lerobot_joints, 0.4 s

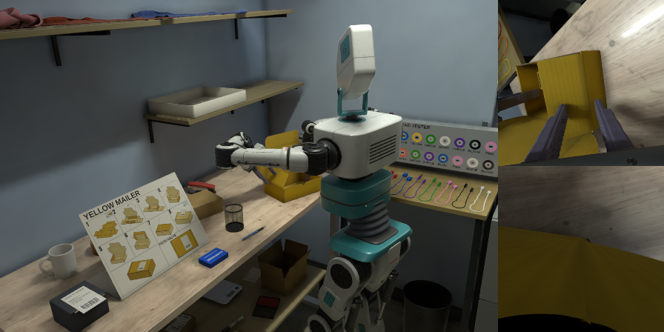R joints 82 45 -89 105 -97 87 -111, 448 -194 37, 1 0 -100, -15 -99 0, 9. L joints 91 37 -97 89 -60 60 -146, 484 40 104, -9 -58 -81, 12 80 -59, 46. Torso joints 381. Base. Camera -863 1316 850, 71 -61 -35, -66 -75 -5
{"right_j1.pos": 81.9, "right_j2.pos": 44.7, "right_j3.pos": -88.9, "right_j4.pos": 105.0, "right_j5.pos": -96.9, "right_j6.pos": 86.8, "right_j7.pos": -110.8, "right_grip.pos": 7, "left_j1.pos": 90.8, "left_j2.pos": 37.3, "left_j3.pos": -97.1, "left_j4.pos": 89.4, "left_j5.pos": -59.5, "left_j6.pos": 60.5, "left_j7.pos": -146.4, "left_grip.pos": 36, "t1.pos": 381.0, "forward.pos": 0.0, "left.pos": 0.0, "turn_left.pos": 0.0}

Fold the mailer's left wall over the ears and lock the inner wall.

{"right_j1.pos": 81.9, "right_j2.pos": 44.6, "right_j3.pos": -88.9, "right_j4.pos": 104.8, "right_j5.pos": -96.8, "right_j6.pos": 86.8, "right_j7.pos": -110.7, "right_grip.pos": 0, "left_j1.pos": 95.5, "left_j2.pos": 28.5, "left_j3.pos": -102.9, "left_j4.pos": 89.2, "left_j5.pos": -67.9, "left_j6.pos": 61.8, "left_j7.pos": -134.8, "left_grip.pos": 36, "t1.pos": 380.9, "forward.pos": 0.0, "left.pos": 0.0, "turn_left.pos": 0.0}
